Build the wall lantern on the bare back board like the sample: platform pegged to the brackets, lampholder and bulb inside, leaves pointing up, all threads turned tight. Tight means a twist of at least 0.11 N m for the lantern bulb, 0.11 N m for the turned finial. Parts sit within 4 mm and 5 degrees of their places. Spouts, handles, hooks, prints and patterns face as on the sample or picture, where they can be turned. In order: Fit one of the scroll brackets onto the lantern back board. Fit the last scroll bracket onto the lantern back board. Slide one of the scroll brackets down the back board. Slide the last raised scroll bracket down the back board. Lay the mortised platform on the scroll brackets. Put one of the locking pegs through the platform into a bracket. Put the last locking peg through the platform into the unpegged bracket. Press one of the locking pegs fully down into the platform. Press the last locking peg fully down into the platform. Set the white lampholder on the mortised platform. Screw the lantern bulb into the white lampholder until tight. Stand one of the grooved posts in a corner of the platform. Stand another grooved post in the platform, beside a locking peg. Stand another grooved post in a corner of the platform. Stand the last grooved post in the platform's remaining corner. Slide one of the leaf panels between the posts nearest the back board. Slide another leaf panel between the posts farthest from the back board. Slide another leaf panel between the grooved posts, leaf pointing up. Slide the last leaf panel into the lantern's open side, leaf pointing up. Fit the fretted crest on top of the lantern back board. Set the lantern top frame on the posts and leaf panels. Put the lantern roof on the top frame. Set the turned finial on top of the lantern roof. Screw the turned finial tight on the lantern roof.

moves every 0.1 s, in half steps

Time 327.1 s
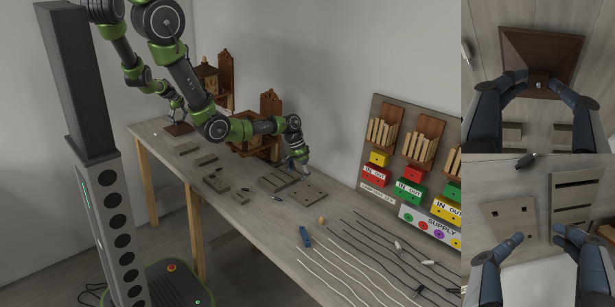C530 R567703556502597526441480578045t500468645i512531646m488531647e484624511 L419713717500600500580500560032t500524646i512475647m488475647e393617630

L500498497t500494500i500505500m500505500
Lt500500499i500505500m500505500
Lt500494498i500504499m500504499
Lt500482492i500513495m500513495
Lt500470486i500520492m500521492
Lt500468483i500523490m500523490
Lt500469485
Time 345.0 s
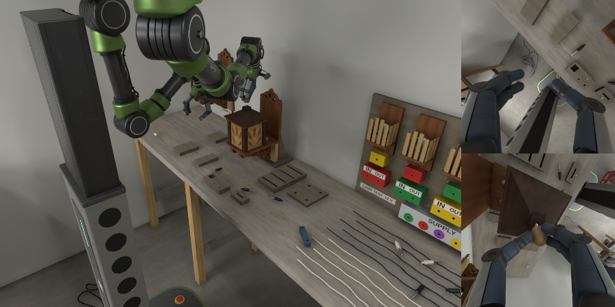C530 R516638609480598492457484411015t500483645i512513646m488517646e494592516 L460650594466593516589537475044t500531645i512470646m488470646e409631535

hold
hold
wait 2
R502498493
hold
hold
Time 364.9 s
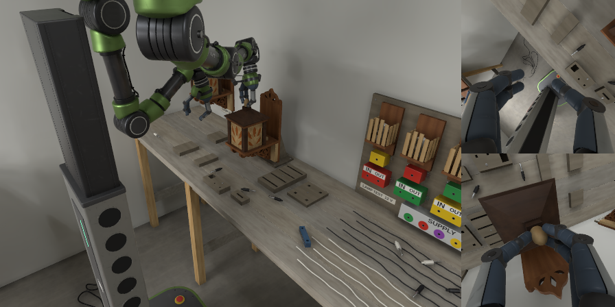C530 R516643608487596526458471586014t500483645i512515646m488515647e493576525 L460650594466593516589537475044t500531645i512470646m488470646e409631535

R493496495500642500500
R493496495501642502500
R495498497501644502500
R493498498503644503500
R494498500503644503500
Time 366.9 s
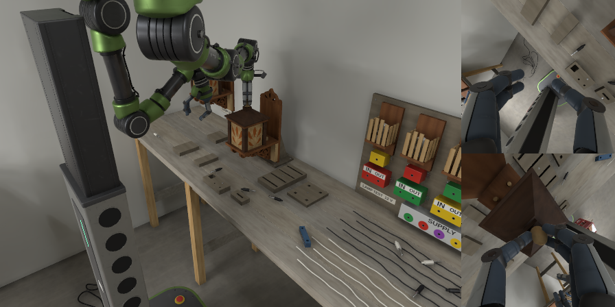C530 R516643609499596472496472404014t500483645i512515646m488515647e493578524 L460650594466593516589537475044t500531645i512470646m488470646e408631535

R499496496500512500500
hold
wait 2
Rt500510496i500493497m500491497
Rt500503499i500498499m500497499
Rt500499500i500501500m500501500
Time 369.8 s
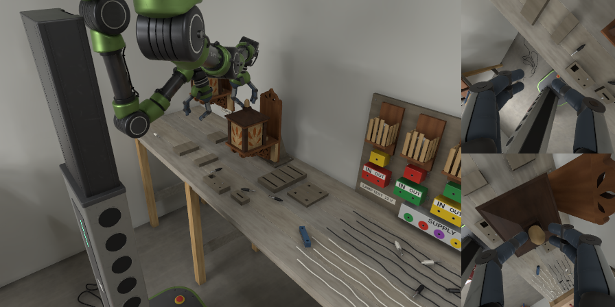C530 R516643608526596511589472536033t500475645i512524646m488525647e494576525 L460650594466593516589537475044t500531645i512470646m488470646e409631535

R502498490498358501500
R501496492498358501500
R502496490498358501500
R502496490498358501500
R502498493497358500500
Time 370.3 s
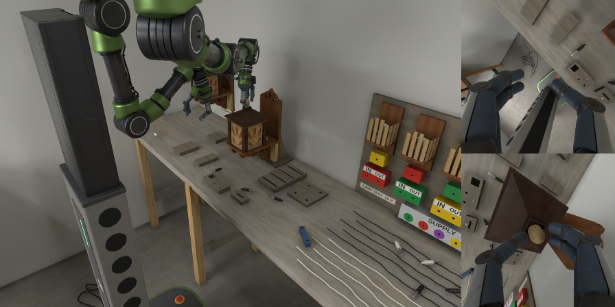C530 R516642608509596526532472590033t500475645i512524646m488525647e494573526 L460650594466593516589537475044t500531645i512470646m488470646e408631535

R502498493497358500500
R503496495499356498500
R503496495499356498500
R503496495499356498500
R502496496499358498500
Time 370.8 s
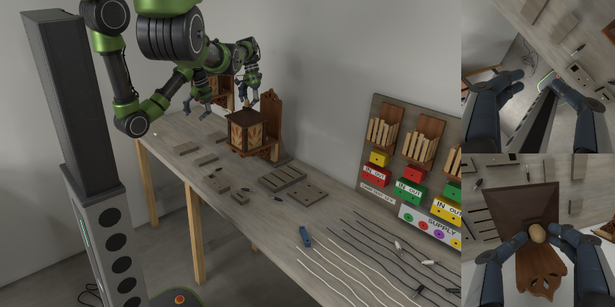C530 R517642609482596521438472574033t500475645i512524646m488525647e493574526 L460650594466593516589537475044t500531645i512470646m488470646e408631535

R502498496499358498500
R502498499500358497500
R502498499500358497500
R500496500500358497500
R500498500500358497500
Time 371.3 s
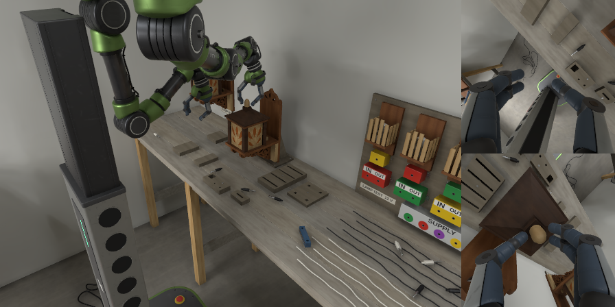C530 R516642609472596498404472494033t500475645i512524646m488525647e493577525 L460650594466593516589537475044t500531645i512470646m488470646e408631535

R500498500500358497500
R500498500503358497500
R500496500503362497500
R499498498503382497500
R499498498503410497500
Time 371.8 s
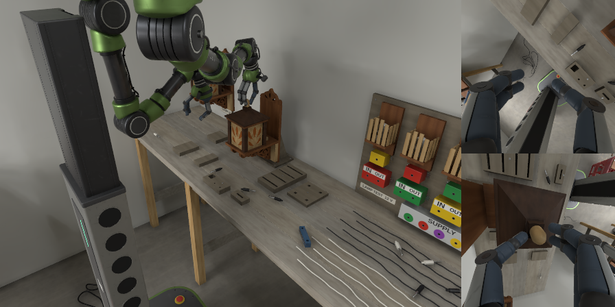C530 R516642609484596479444473422033t500475645i512524646m488525647e492581523 L460650594466593516589537475044t500531645i512470646m488470646e408631535

R499498498502444499500
hold
hold
hold
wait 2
Rt500503500i500496500m500495500
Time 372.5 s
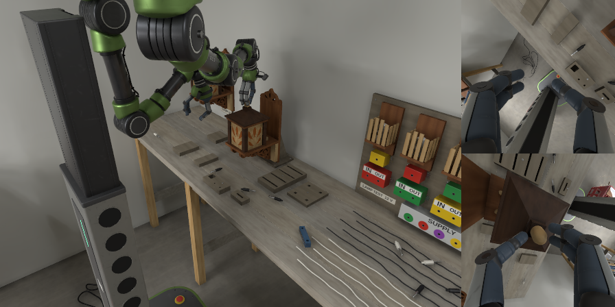C530 R516642609489597477459474413033t500475645i512524646m488525647e493581523 L460650594466593516589537475044t500531645i512470646m488470646e409631535

Rt500504500i500495500
Rt500504500m500494500
Rt500504500i500495500m500494499
Rt500504500i500495500m500494500
Rt500504500m500495500
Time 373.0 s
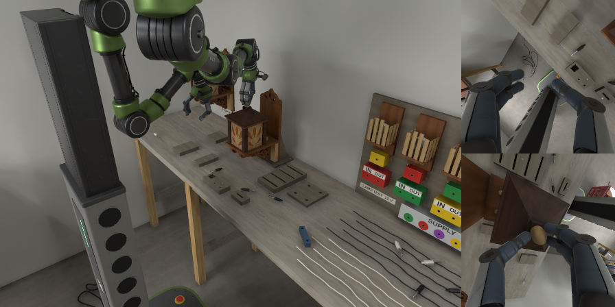C530 R516642609489597476459474413020t500481645i512517646m488517647e493581523 L460650594466593516589537475044t500531645i512470646m488470646e408631535

Rt500504500i500495500m500500499
Rt500499500i500495500m500501499
Rt500503499i500498499m500496498
Rt500508497i500495498m500490498
Rt500512496i500493497m500488497
hold
R499500496500502500500i500492497
R500500494500516500500
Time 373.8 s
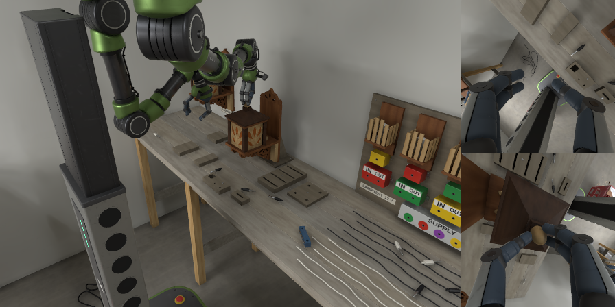C530 R516642609489597477458474413015t500483645i512515646m488516647e493581523 L460650594466593516589537475044t500531645i512470646m488470646e409631535

R500500494500536500500
R502498493500572500500
R503498492500602500500
R503498492500626500500
R502498490500636500500
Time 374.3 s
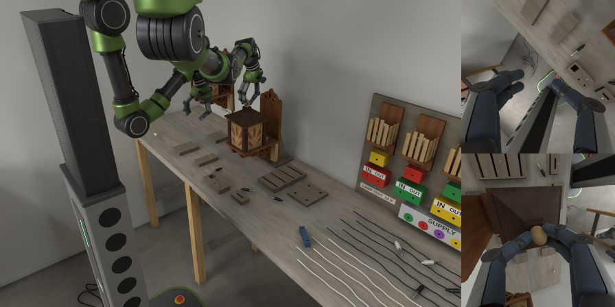C530 R517642609478596485419473447015t500483645i512515646m488516647e492580523 L460650594466593516589537475044t500531645i512470646m488470646e409631535

R502498490502642499500
R501498492502642499500
R499498490502642499500
R499498490500642500500m500489496
R498498491500642500500t500512495i500491496m500488496
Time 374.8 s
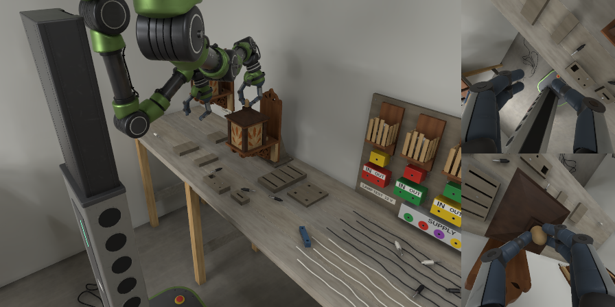C530 R516642608475596510410473534015t500483645i512515646m488516647e492578525 L460650594466593516589537475044t500531645i512470646m488470646e408631535

R498498491500644500500t500514495i500489496m500487496
R496498493500644500500t500514494m500486495
R496498493498644501500
R496498493498642501500
R496498493500642503500
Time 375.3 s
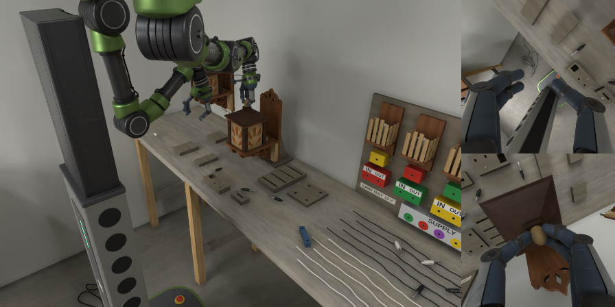C530 R516642608493596525474474593014t500483644i512514646m488515647e493572527 L459650594466593516589537475044t500531645i512470646m488470646e409631535

R495498494500642503500
R495498494500642503500
R496498495500644503500
R496498498501644502500
R496498498501644502500
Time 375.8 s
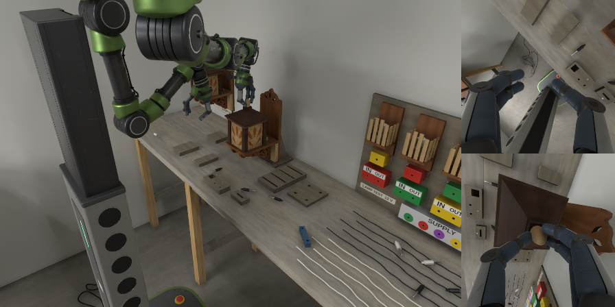C530 R516642608517596520559474576014t500483644i512514646m488515647e494570528 L460650594466593516589537475044t500531645i512470646m488470646e409631535

R494500500501644502500
R496498501503644503500
R496498501503644503500
R498498501503644503500
R498498501504644502500
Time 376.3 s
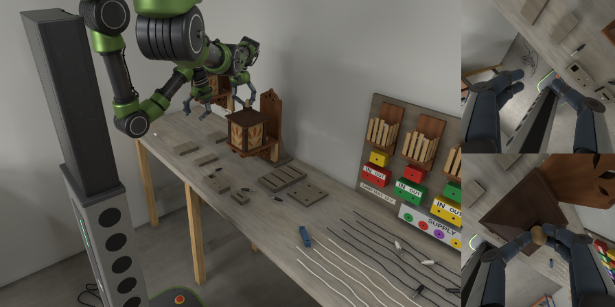C530 R516643608527596501596473506014t500483644i512514646m488515647e494574526 L460650594466593516589537475044t500531645i512470646m488470646e409631535

R500498503504644502500
R500498503504642502500
R501498502504642502500
R501498502503642500500
R503498500503644500500
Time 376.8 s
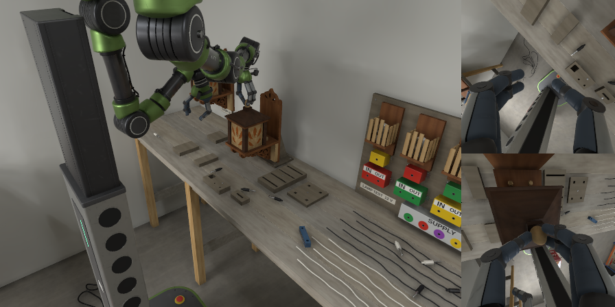C530 R516643609515596478554473420014t500483644i512514646m488515647e494579524 L460650594466593516589537475044t500531645i512470646m488470646e409631535

R503498500503640500500
R503498500503618500500
R502498499503590500500
R499498498503556500500
R499498498t500509497i500493497m500491496
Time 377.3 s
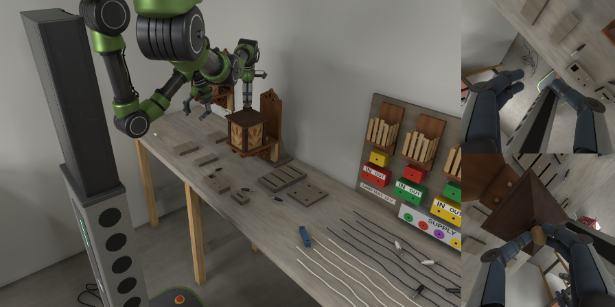C530 R516643609498597474494474404014t500483644i512514646m488515647e493581523 L460650594466593516589537475044t500531645i512470646m488470646e408631535

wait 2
Rm500490497
hold
Rt500507498i500494498m500492498
Rt500502499i500498499m500497499
R499496496t500499500i500501500m500501500
Rt500498500i500502500m500502500
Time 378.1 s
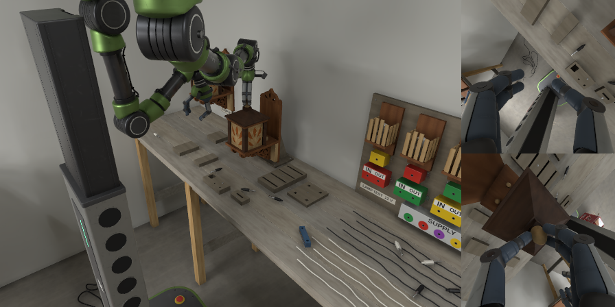C530 R516643609497597475491474404018t500481645i512516646m488518647e493581523 L460650594466593516589537475044t500531645i512470646m488470646e409631535

Rt500497500i500503500m500503500
Rt500496500i500504500m500504500
Rt500494500i500508500m500507499
Ri500506500
Rt500497501m500504500
hold
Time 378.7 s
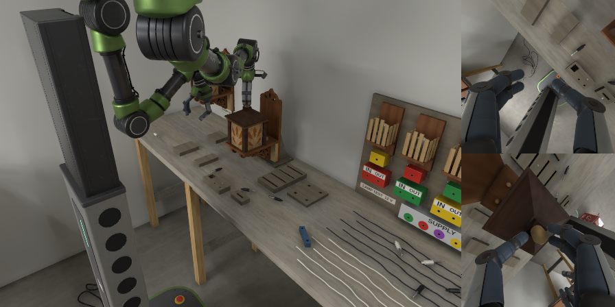C530 R516642609497597475491474404032t500475645i512524646m488525647e493581523 L460650594466593516589537475044t500531645i512470646m488470646e408631535

R500498494500498500500
R499498496500484500500
R498498494500462500500
R495498494499428498500
R495498494499398498500
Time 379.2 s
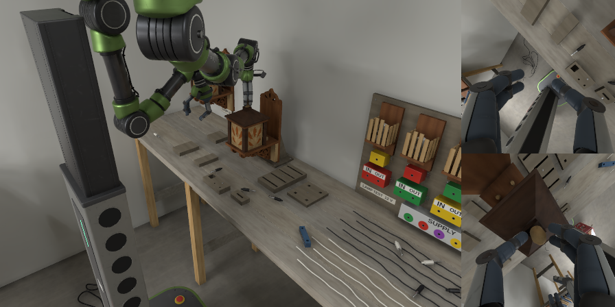C530 R516642609501597474506474404033t500475646i512524646m488525647e493581523 L460650594466593516589537475044t500531645i512470646m488470646e408631535

R493498492500376500500
R493498495501364502500
R495498494501360502500
R495498494501358502500
R496498493501358502500
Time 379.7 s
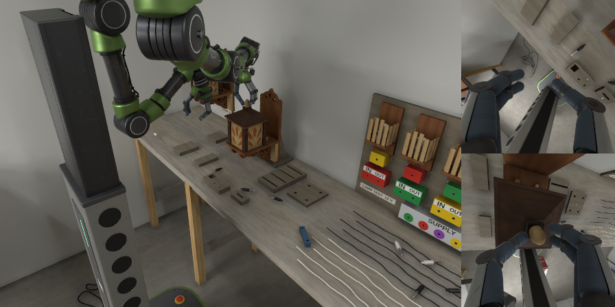C530 R516643609521596484577474442033t500475646i512524646m488525647e494579524 L460650594466593516589537475044t500531645i512470646m488470646e408631535

R497496490501358502500
R497496490501358502500
R498496489500358500500
R499498490500358500500
R499498490500358500500
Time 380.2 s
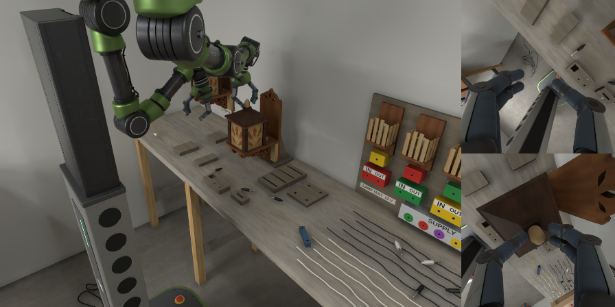C530 R516642608525596510589473536033t500475646i512524646m488525647e494575525 L460650594466593516589537475044t500531645i512470646m488470646e408631535

R499496490498358501500
R499498490497358500500
R501496492497358500500
R502496490499358498500
R502496490500358500500
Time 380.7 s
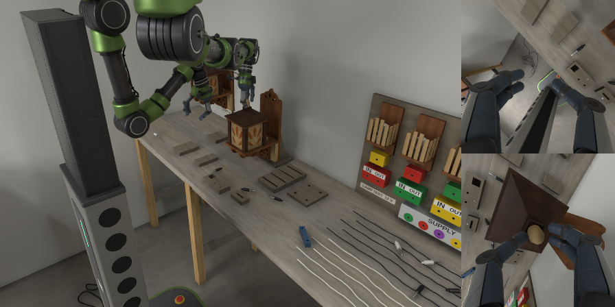C530 R516642608507596526524473593033t500474646i512524646m488525647e494569528 L460650594466593516589537475044t500531645i512470646m488470646e408631535

R502496490500358500500
R502496493499358498500
R502498493499356498500
R502498496497356497500
R503498497499356498500
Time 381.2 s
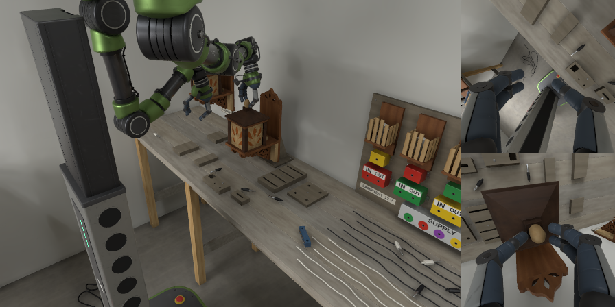C530 R516642608485596523446473580033t500475646i512524646m488525647e493574526 L460650594466593516589537475044t500531645i512470646m488470646e408631535

R503498497499358498500
R503498497499358498500
R503498497500358497500
R502496499500358497500
R500498500500358497500
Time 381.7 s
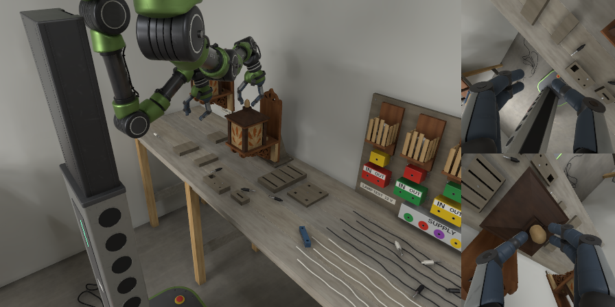C530 R517642609473596498404473495033t500475646i512524646m488525647e492578525 L460650594466593516589537475044t500531645i512470646m488470646e408631535

R500498500500362497500
R500498500502384499500
R500498500502410499500
R500498497502444499500
hold
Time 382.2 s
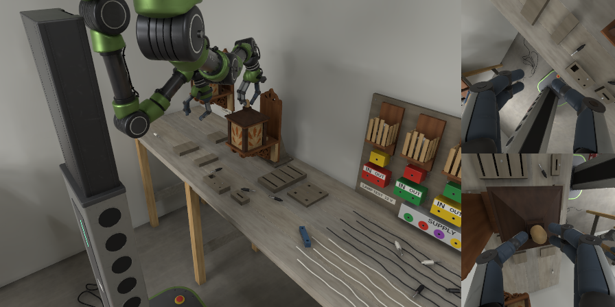C530 R517642609480596483426474438033t500475646i512524646m488525647e492580523 L460650594466593516589537475044t500531645i512470646m488470646e408631535

hold
hold
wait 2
Rt500505500i500496500m500495500
Rm500494500
Rt500505500i500496500
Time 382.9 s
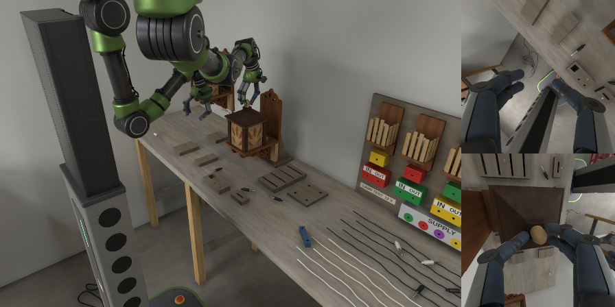C530 R517642609481597482429474435027t500478646i512522646m488522647e492581523 L460650594466593516589537475044t500531645i512470646m488470646e408631535

Rt500506500i500496500m500494500
Rt500505500i500496500m500494500
Rt500506500i500496500m500494500
Rt500500499i500496500m500499499
Ri500496500
R499498496t500507498i500497499m500494498
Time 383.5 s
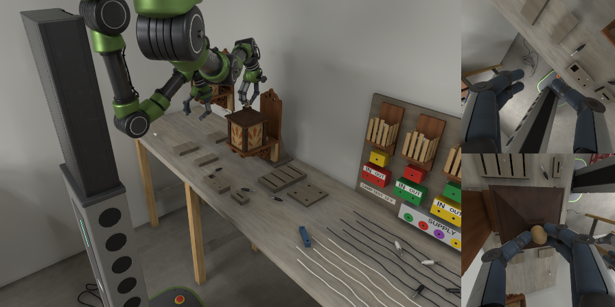C530 R517642609481597482429474435019t500481646i512516647m488517647e492581523 L460650594466593516589537475044t500531645i512470646m488470646e408631535

Rt500518494i500491497m500486496
Rt500526488i500485493m500480492
Rt500520491i500487495m500483494
hold
R499500496t500517492m500482493
R499502496500504500500
R500502494500516500500
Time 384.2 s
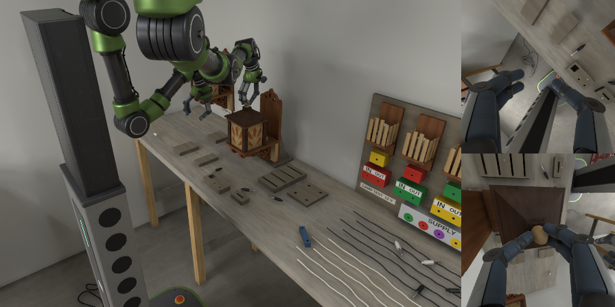C530 R517643609481597483429474435014t500485645i512516646m488517647e492581523 L460650594466593516589537475044t500531645i512470646m488470646e408631535

R500502494500538500500
R501502492500572500500t500518492i500486494m500481493
R501502492500602500500t500521490i500484493m500479491
R499502490501626502500t500523489i500482492m500477490
R499502490500636500500t500524488i500481492m500476490
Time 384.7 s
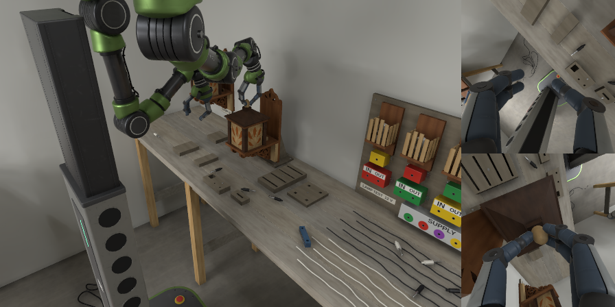C530 R517643609475596493407474473014t500485645i512516646m488517647e492579524 L460650594466593516589537475044t500531645i512470646m488470646e409631535

R499502490500642500500
R499502490500642500500
R498502491500644500500
R497502490500644500500
R497502490498644501500
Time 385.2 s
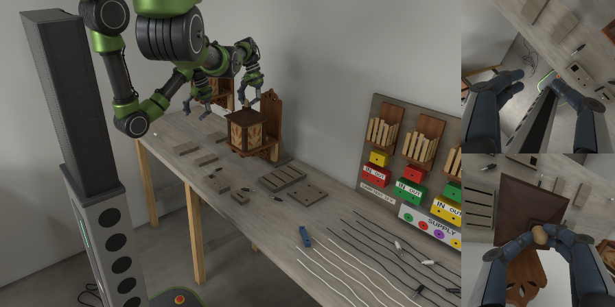C530 R516643608477596515418473550013t500486644i512516646m488516647e493575526 L460650594466593516589537475044t500531645i512470646m488470646e409631535

R497502490498644501500
R496502493498644501500
R496502493498642501500
R495502494498642501500
R495502494498644501500
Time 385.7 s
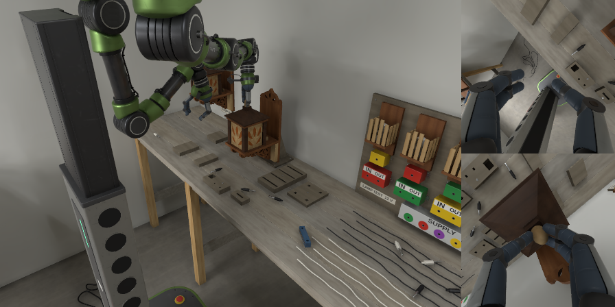C530 R516643608500596527501473596013t500485644i512516646m488516647e494569528 L459650594466593516589537475044t500531645i512470646m488470646e409631535

R496502495500644503500
R496502495500644503500
R497502497500644503500
R497502497500644503500
R499502498501644502500
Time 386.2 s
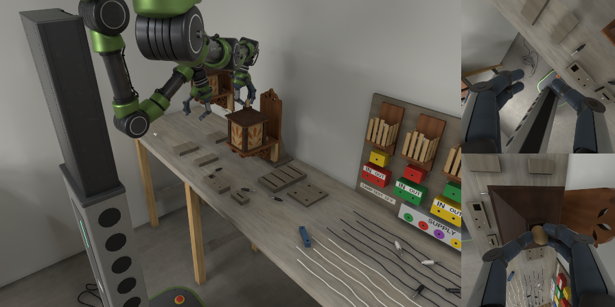C530 R515643609521597515578474557013t500485644i512516646m488516647e494570528 L459650594466593516589537475044t500531645i512470646m488470646e409631535

R499502498501644502500
R500502500501644502500t500523489i500480491m500477489
R502502499501644502500
R503502500501644502500
R503502500503644500500
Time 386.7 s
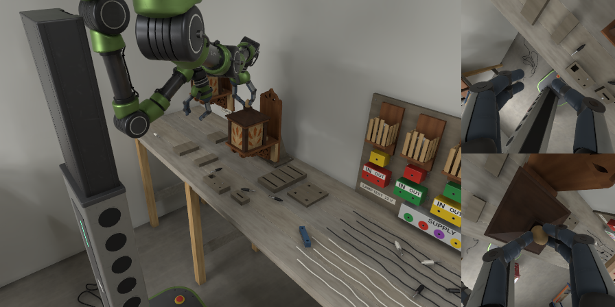C530 R515643609526596494594474479013t500485644i512515646m488516647e494576525 L460650594466593516589537475044t500531645i512470646m488470646e409631535

R503502500503644500500
R504502499503644500500
R504502499503644500500
R504502499503640500500
R503502497503618500500
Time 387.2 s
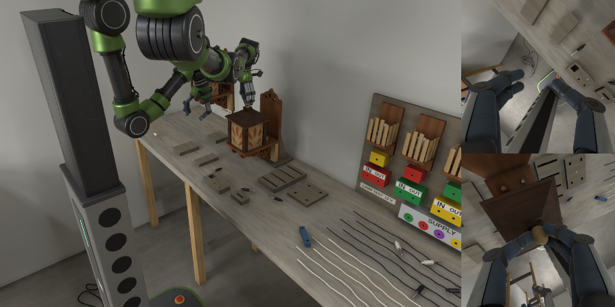C530 R516643609510596475539474412013t500485644i512515646m488516647e494580523 L460650594466593516589537475044t500531645i512470646m488470646e409631535

R502502499503590500500
R500500497502556499500
hold
Rt500522490i500483492m500474488
hold
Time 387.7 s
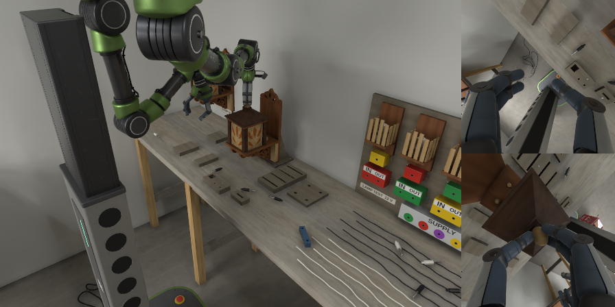C530 R516643609497597475492474404013t500486644i512513645m488518647e493581523 L460650594466593516589537475044t500531645i512470646m488470646e409631535

R497500497500504500500
hold
hold
hold
R497500497499494498500
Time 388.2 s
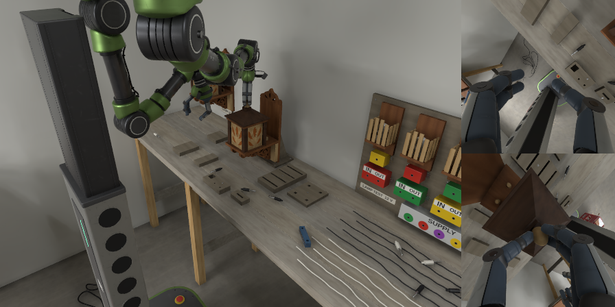C530 R516643609497597475491475404013t500486644i512513645m488518647e493581523 L460650594466593516589537475044t500531645i512470646m488470646e409631535

R496498498499488498500
R496498501499482498500
R496498501500482500500
hold
R499498498500492500500t500517493i500488495m500478490
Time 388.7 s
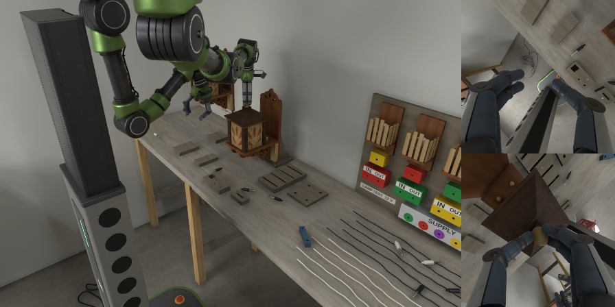C530 R516643610500597474500474403013t500486644i512514645m488517647e493580524 L460650594466593516589537475044t500531645i512470646m488470646e409631535

Rm500477490
Rt500520492i500485494m500475489
Rt500522490i500483493m500473488
hold
Rt500517493i500487495m500479492
Rt500506498i500496498m500493498
R499496496t500499500i500501500m500501500
Rt500498500i500502500m500502500
Rt500496500i500503500m500503500
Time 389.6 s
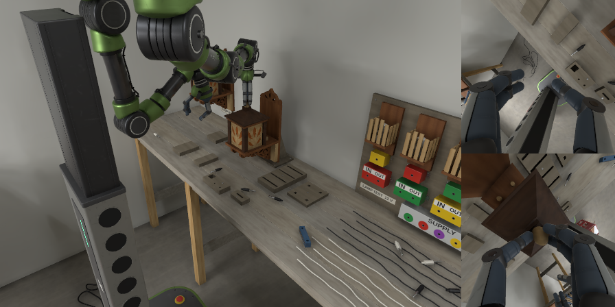C530 R516643610500597474501474403018t500484645i512516646m488521648e493579524 L460650594466593516589537475044t500531645i512470646m488470646e409631535

Rt500496500i500504500m500503499
Rt500486500i500514500m500511498
Rt500482501i500523500m500517499
Ri500520500m500513499
Rt500491500i500509500
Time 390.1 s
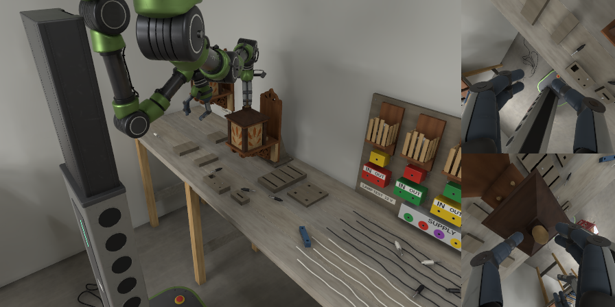C530 R516643610500597474501474403053t500466646i512537646m488535647e493579524 L460650594466593516589537475044t500531645i512470646m488470646e408631535

Rt500496500m500502500
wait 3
R499496496
R499480496
R499460496
R499434496
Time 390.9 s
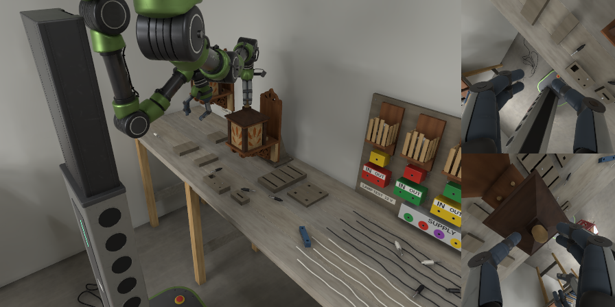C530 R516642610500597474501474403056t500463646i512537646m488536647e493579524 L460650594466593516589537475044t500531645i512470646m488470646e408631535

R498416494
R498404494
R499402493
R500414494
R500432494
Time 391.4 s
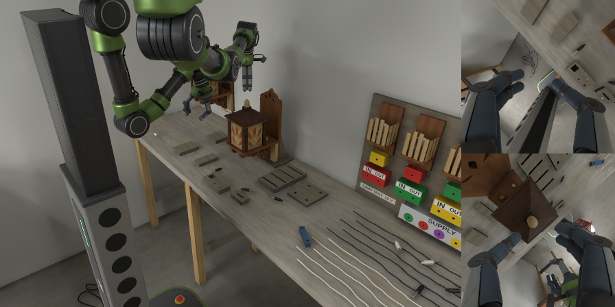C530 R516624610500597474501474403056t500463646i512537646m488536647e493578524 L460650594466593516589537475044t500531645i512470646m488470646e408631535

R499456496
R500474497
hold
hold
R499498496
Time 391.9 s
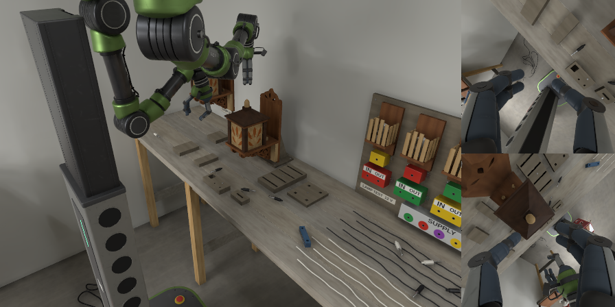C530 R516619610500597474501474403056t500463646i512537646m488536647e493576525 L460650594466593516589537475044t500531645i512470646m488470646e409631535

hold
R499500496t500504500i500496501m500496500
R498508494500490500500t500505500i500490501m500495500
R498520494500478500500t500505500m500495500
R498534494500464500500t500505500i500495500m500495500
R498546494500452500500t500505500i500497500m500495500
R496552493500446500500t500501500m500499500
